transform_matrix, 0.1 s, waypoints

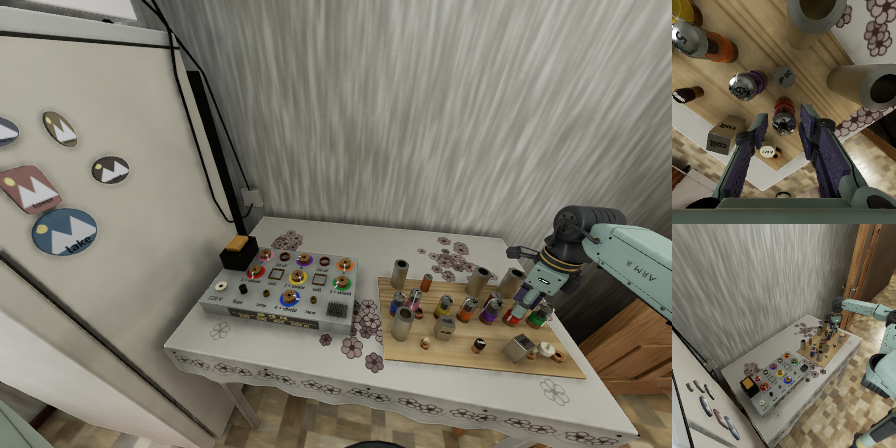R 733 -253 82, 0 0 -100, 89 -45 0, 41. Base. Head 24 35. Camera 237 35 568, 75 33 -58, 40 -91 0
matrix: 0.452 0.892 -0.002 0.733 0.892 -0.452 0.005 -0.253 0.004 -0.004 -1.000 0.082; gripper: 0.041
base: 0.000 0.000 0.000
head: 0.416 0.615

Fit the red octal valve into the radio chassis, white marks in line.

matrix: 0.452 0.892 0.000 0.732 0.892 -0.452 0.005 -0.253 0.004 -0.003 -1.000 0.078
